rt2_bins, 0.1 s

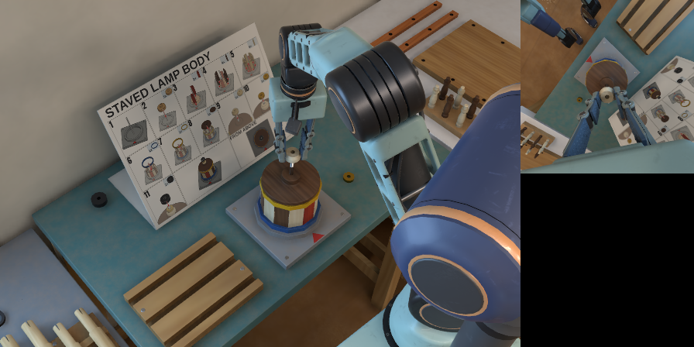R 457 -68 1028, 3 -2 -100, 50 87 0, 31. Base. Camera -162 518 2028, 48 -39 -78, -62 -78 1

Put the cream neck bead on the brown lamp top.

0 128 128 125 127 127 128 216 128 128 128
